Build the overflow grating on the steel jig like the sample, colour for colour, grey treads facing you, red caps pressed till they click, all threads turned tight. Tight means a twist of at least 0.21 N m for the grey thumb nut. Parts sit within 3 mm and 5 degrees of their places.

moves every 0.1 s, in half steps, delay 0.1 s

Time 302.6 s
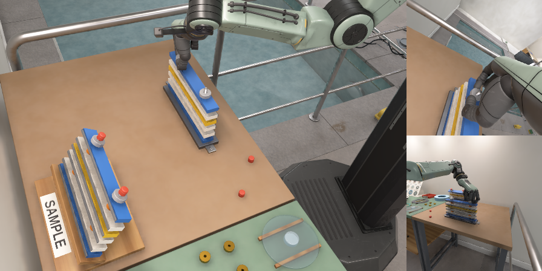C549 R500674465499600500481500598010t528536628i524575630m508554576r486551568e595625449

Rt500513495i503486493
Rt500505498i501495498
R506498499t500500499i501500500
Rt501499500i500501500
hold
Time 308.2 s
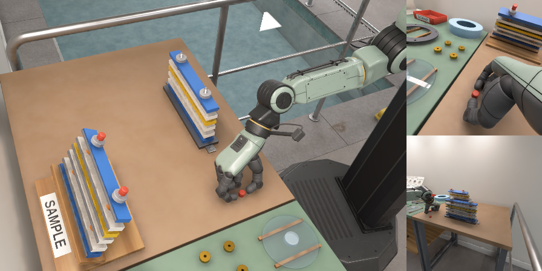C549 R541710381518593467412500453012t523533627i524577629m508553587r486549577e633641451

Rt499502502i500499502
Rt499503502i500497502
Rt499504501
Rt499504500i500495500
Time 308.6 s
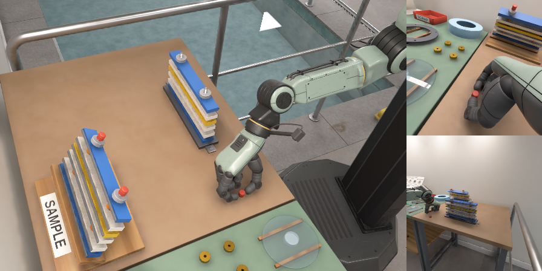C549 R541709381518593467412500453008t523536628i524574630m508552590r486549580e633641451

Rt499503500i501495500
Rt499500500i500498500
Ri500499499m500500499r500500499
Rt499502499i500497498m500500496r500500496
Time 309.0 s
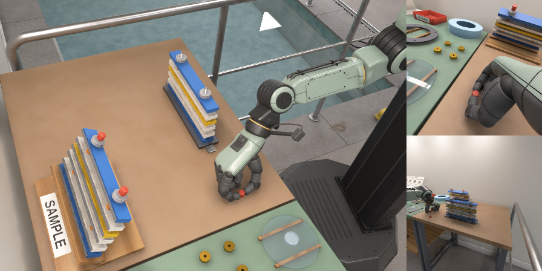C549 R541709380517593467412500453004t523539628i524570631m508552590r486549580e633641451

Rt500502499
Rt500504499i501496498m500500496r500500496
Ri501496499m500500496r500500497
Rm500500496r500500497
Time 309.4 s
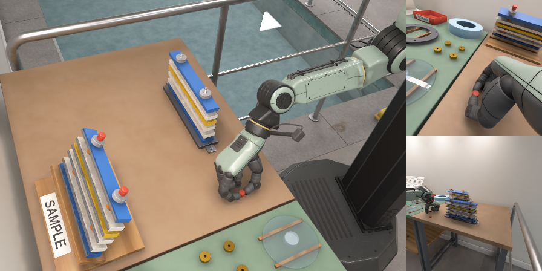C549 R541709380517593467412500453004t523539628i524570630m508553586r486549576e633641451

Rm500500496r500501497
Rm500500496r500501497
R502502500
R502494502m500500497r500501497
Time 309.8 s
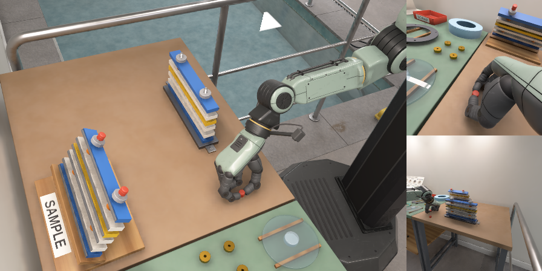C549 R541709380517593467412500453003t523539628i525569630m508553580r486550572e633641451

R499482506
R491458514t500502500i500497499m500501498r500501498
R485438525t500501500i500498499m500501501r500500501
R478424540m500500503r500500502
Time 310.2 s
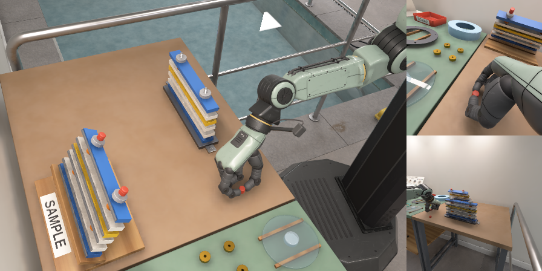C549 R541705382517593467412500453003t523539628i525570631m508553577r486551569e634642451

R471416553502502500500t500502499r500499503
R467412561t500503499r500500501
R466412565502502498500i501497499
R465416570t501504498m500500499r500501499
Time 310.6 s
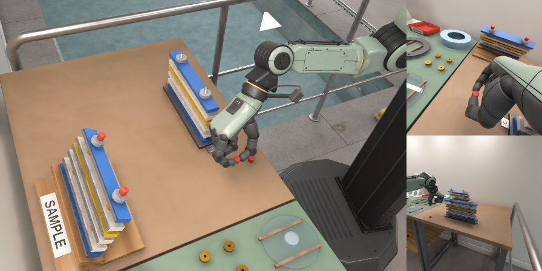C549 R535687393516593467411499454004t523538628i524570631m508553580r486550571e633641453

R462422574i500496498m500501497r500501498
R459430579500502500500i500496498r500501497
R456442587t501505499i501495498m500501497
R453458588i501495498
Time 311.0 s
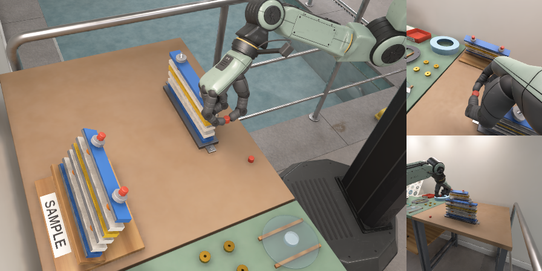C549 R527670409516593467410499456004t523539628i524569631m508554578r486551569e626640456

R454474587500500498500
R463492570
R474502548500502498500
R487508524
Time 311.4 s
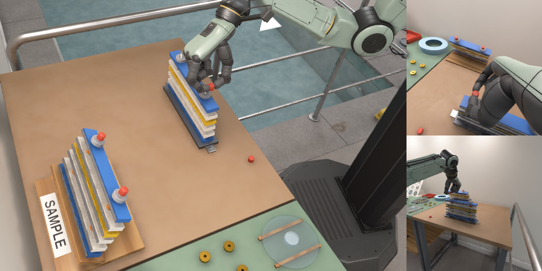C549 R518664427516593466410500456003t523539628i524569631m508554576r486552568e616637461

R496510507t500504499i500496498
Rt500503499m500500501
R500502500t500502500i500497499m500499502r500499502
Rt500502499m500499504r500499503
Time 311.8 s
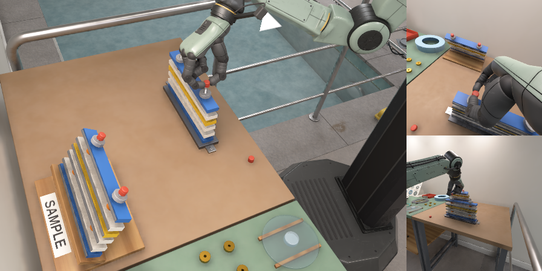C549 R516665430517593466410500457004t523539629i524569631m508554576r486552568e615636462

Rm500499504r500499503
R500500500r500499503
hold
hold
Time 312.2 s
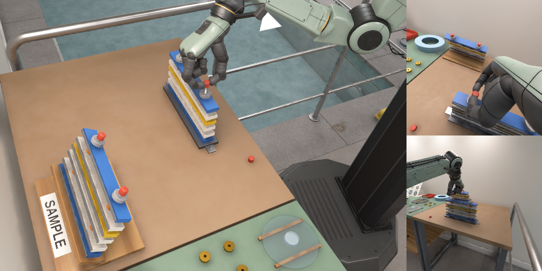C549 R516665430516593467410500457004t523539629i524569631m508553581r486550572e615636462

R500502500
R500504500
R500508498
R500510498
R500510500
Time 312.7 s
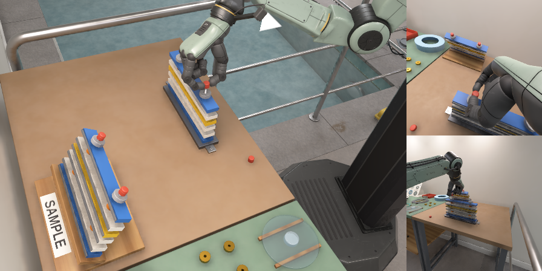C549 R516666430516593467410500457004t523539629i524569631m508553581r486550573e615636461

R500512500
R500510500
R500508500
hold
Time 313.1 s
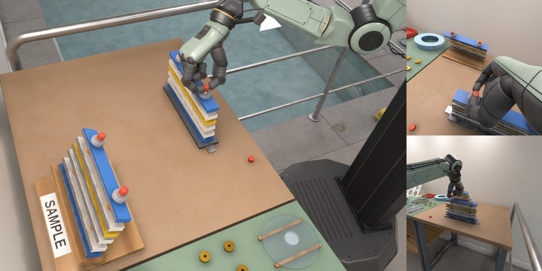C549 R516669430516593467410500457004t523539629i524569631m508553581r486550573e615636461

hold
hold
R500500500i500498499m500500501
R500498500t500501500i500499500
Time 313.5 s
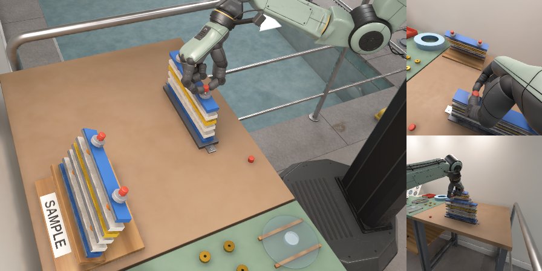C549 R516669430516593467410500457004t523539629i524569631m508553581r486550573e615636461

Rt500499500i500501500m500500499
Rm500500499
R500496500t500499500i500501500
R500492500t500499500i500501500
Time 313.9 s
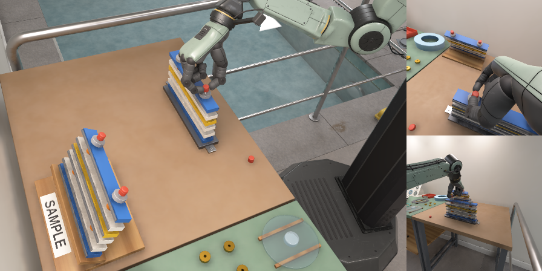C549 R516669430516593467410500457005t523537629i524571631m508553581r486550573e615636461

R500486500t500496500i499503499
R502480500t500494500i499508499m500500503r500499502
R502482500t500496500m500500506r500499504
R500488500t500499500m500500507r500499505
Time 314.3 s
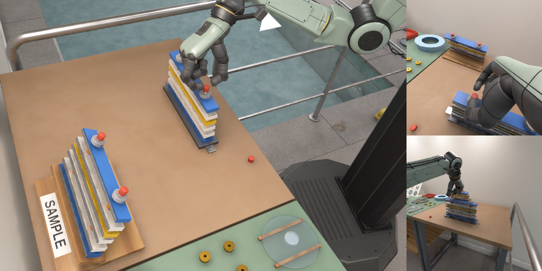C549 R516665430516593467410500457013t523532629i523576630m508553582r486549574e615636461

R500494500t500502500i500501500r500500504
Rm499500503r500500503
hold
hold
Rt499503500i500497500m500500501
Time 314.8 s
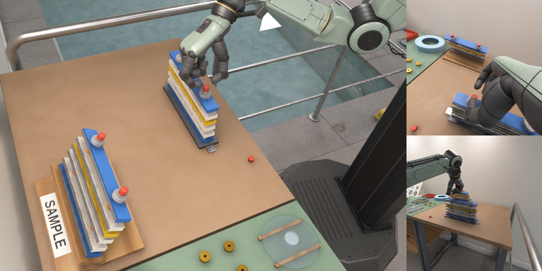C549 R516664430516593467410500457013t523534629i523579630m508553589r486549579e615636462

R500502500t500504500i501495500
Rt500504500
Rt500503500i500495500
Ri500495500
Rt500502500i500495500
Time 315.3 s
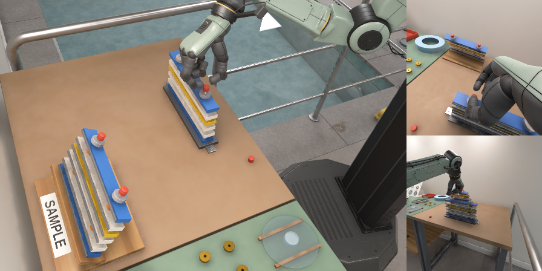C549 R516665430516593467410500457006t522538629i524574631m508552590r486549579e615636462

Rt500502500i501495500
Rt500503500i501495500
R500504500t500504500i501495500
R500508500t500504500i500495500
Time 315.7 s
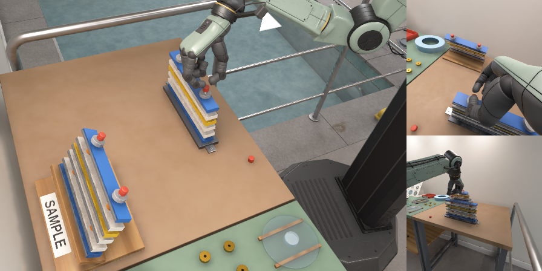C549 R516665430516593467410500457000t522540629i525568631m508552590r486549579e615636461

R500510500t500504500
R500512500t500504500
R500516498
R500516498t499503501
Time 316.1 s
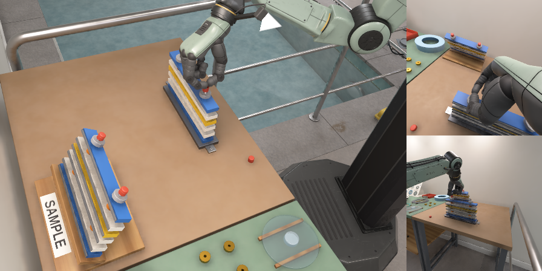C549 R516666430516593466410500457000t523546628i525563631m508552590r486549579e615636462

hold
R498516498t499503501
Rt499503501
hold
R500514498t499498501i500504500
R503506496t498493501i499508500
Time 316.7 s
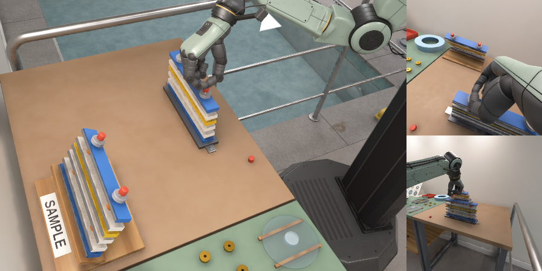C549 R516666430516593466410500457000t523548628i525563630m508552590r486549579e615636461

R509496494500502500500t498488501i498510500
R531484488500506500500t499483502i498512501
R559480479500512500500t500484501i499510500
R584494468502518500500t500494500
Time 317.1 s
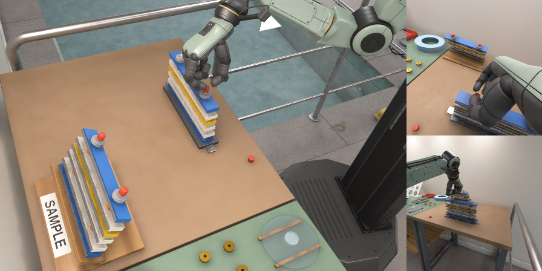C549 R519665429515593466409500459007t522537629i524574630m508553590r486549579e619638461

R595520462502520500500t501500500
R588552459500518500500
R573578460500516500500t500502500
R559596463500514500500
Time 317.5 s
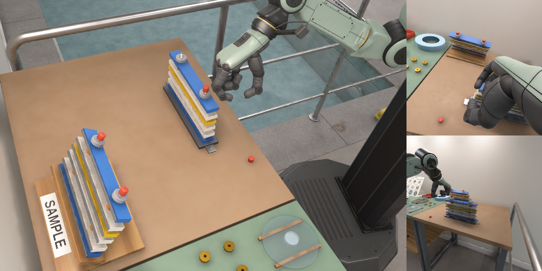C549 R538669421510593466404500472016t522532629i523580630m508553590r486549579e641643458

R548606467498512500500
R537606471496510499500
R526600475496508499500
R516578483498506500500
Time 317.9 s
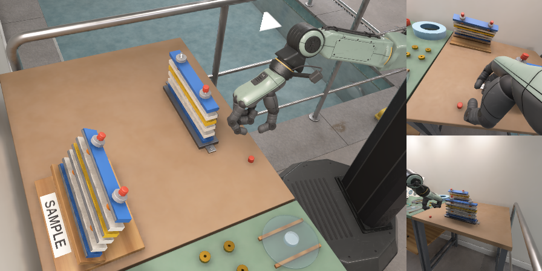C549 R548691414507593464402500481015t522533629i523580630m508553590r486549579e658644460

R510554490500504502500
R505526495
R502508498500502500500
hold
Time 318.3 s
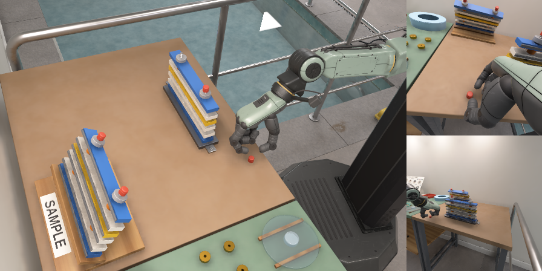C549 R551703411506593463401500484015t522533629i523580630m508553590r486549579e660644461

hold
hold
hold
R497506493
R495512487
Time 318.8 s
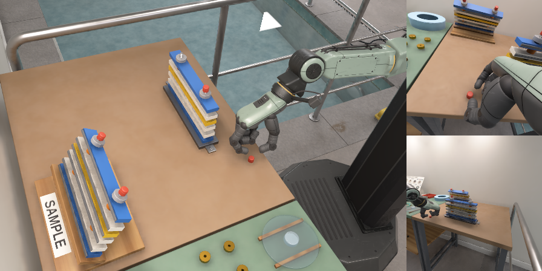C549 R551703411506593463401500485015t522533629i523580630m508553590r486549579e660644461

R495520485498500500500
R494526489
R495524493
R498516498
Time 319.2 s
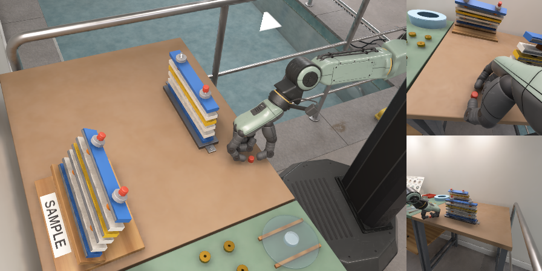C549 R550708408506593463401500485015t522533629i523580630m508553590r486549579e658644460

hold
R502506500
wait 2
Rt500502500i500497500
Rt499504500i500495500
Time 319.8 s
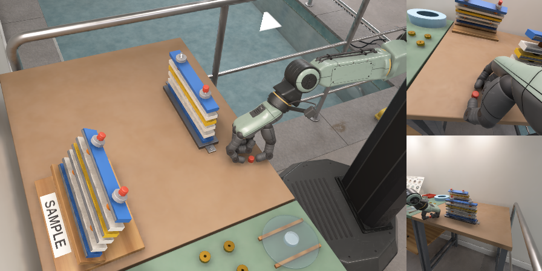C549 R549709408506592462401500485014t523533628i523580630m508553590r486549579e657644460

hold
Ri500496501
Rt500502501i501496501
Rt500502501i501495500
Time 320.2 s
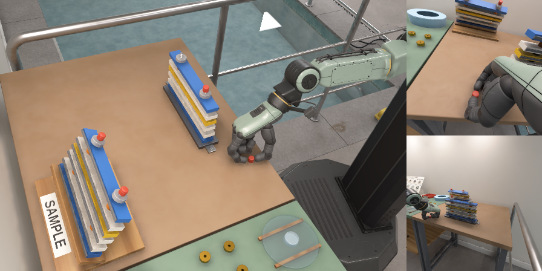C549 R549709408506592462401500485008t522537628i524575631m508553590r486549579e657644460

Rt500502501i501495500
Rt499503500i500495500
Rt499498500i499500500
Rt500501499i500498498m500500498r500500499
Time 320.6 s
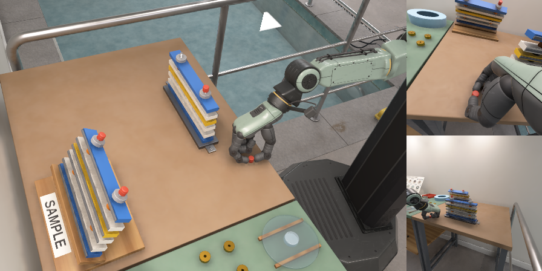C549 R549709408506592462401500485004t523538628i524570631m508553590r486549579e657644460

Rt500503499i501497498m500500496r500500496
Rt500503499
Rt500503500i501496499m500500496r500500496
Rt500504500m500500496r500500497
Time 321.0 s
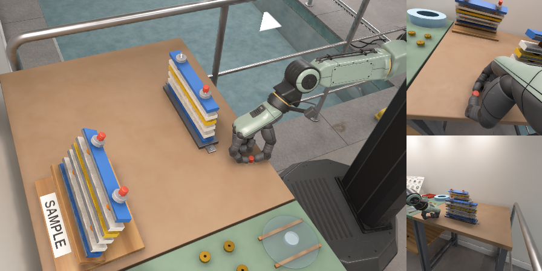C549 R549709408506592462401500485003t523539627i525569630m508553586r486549576e657644460

Rm500500496r500501497
Rt500504499m500500496r500501497
hold
R502498500i500496498m500500496r500501497
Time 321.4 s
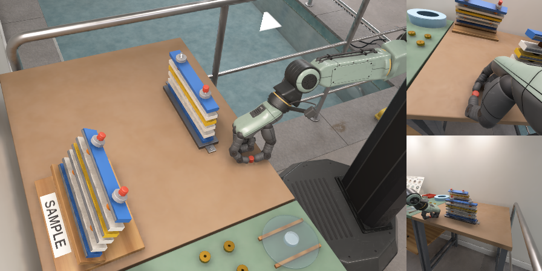C549 R549709408506592462401500485003t523539628i525569630m508553581r486550572e657644460

R501488504
R501470516t500503499m500501497r500501497
R499452533t500502500i501498499m500501500r500501499
R497436555498498500500m500500502r500500501
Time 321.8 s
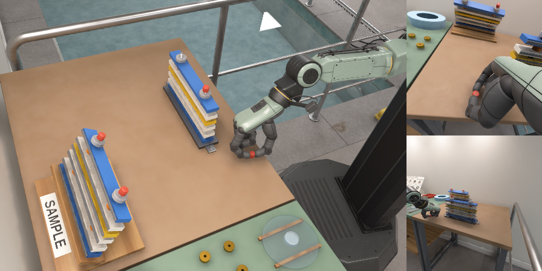C549 R550706409506592462401500485003t523539628i524569630m508553577r486551569e658644460

R491428576i500497499m500499503r500499503
R480424586498496500500t500503499
R470422588498494498500r500500501
R456422585500492498500t500504498i501496498m500501499r500501499
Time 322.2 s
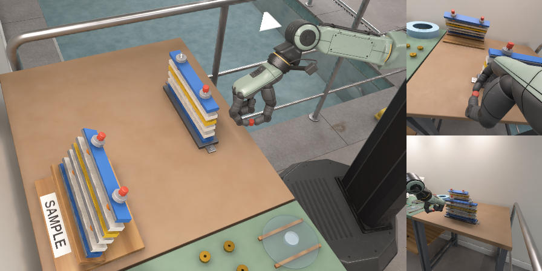C549 R547689426506592461401499483003t523538629i524569631m508553580r486550571e659644459

R443424580502490498500m500501498r500501498
R430430573502488498500m500501497r500501497
R419436569502486500500t501505499i501495498
R412444564504484501500
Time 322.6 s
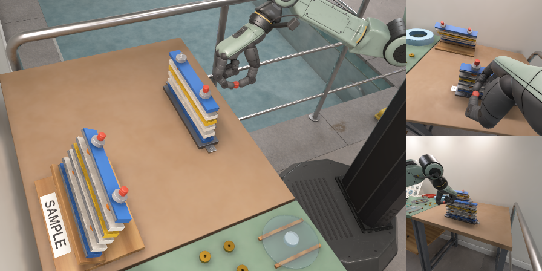C549 R534673443509592462403500476004t522539628i525569631m508554577r486551569e642643461

R406454559504484499500
R403464554502484500500
R406476550502484500500
R413488548502486500500
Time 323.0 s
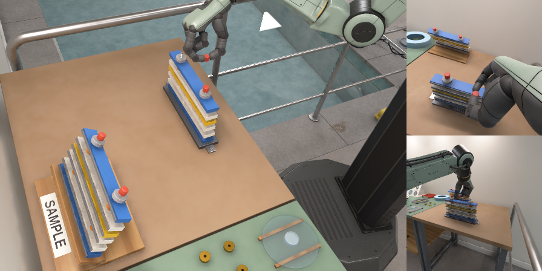C549 R513664456514592464407500463003t523539629i525569631m508554577r486551568e615636469

R431500539500490502500
R452510527500494502500
R477514514
R493512503
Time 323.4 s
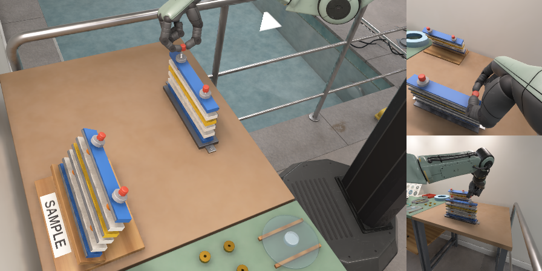C549 R500664464517592465410500456003t523539629i525569631m508554577r486551568e597625476

Rt500504498m500500499
Rt500502499i500497499m501500500
Rm500500502r500499502
Rm500499504r500499503
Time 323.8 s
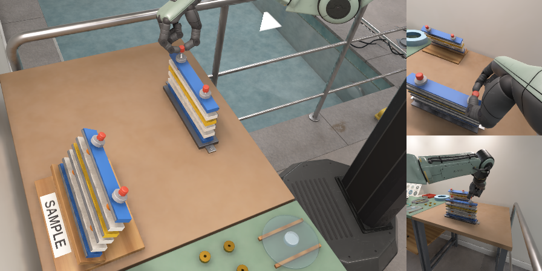C549 R500666464516592466410500457004t523539629i524569631m508554576r486551568e597625476

Rm500499504r500499504
Rm500499503
hold
hold
R500502502
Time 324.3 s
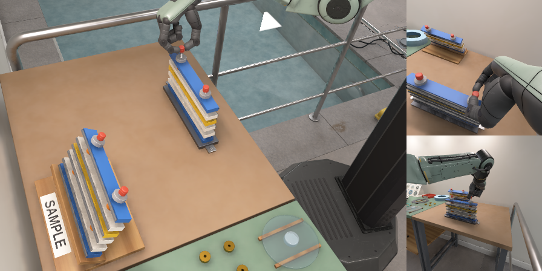C549 R499666464516593466410500457003t522539629i524569631m508552581r486550572e597625476

R500504500
R500506500
R500510500
R500512500
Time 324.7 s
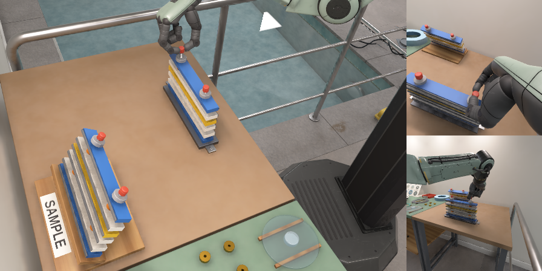C549 R499666464516593466410500457003t522539629i524569631m508552581r486550572e597625476

R500512500
R500508500
R500506500
hold
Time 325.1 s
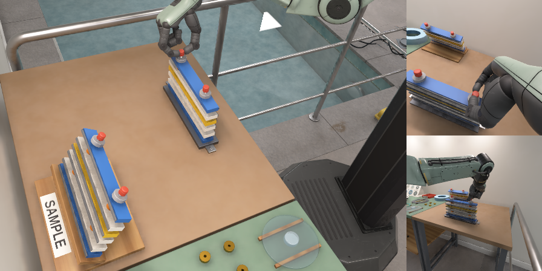C549 R499669464516592466410500457003t522539629i524569631m508552581r486550572e597625476

hold
R500500500i500498499m500500501
Rt500501500i500499500
R500500500t500499500i500501500m500500499
R500498500m500500499
R500496500t500499500i500501500
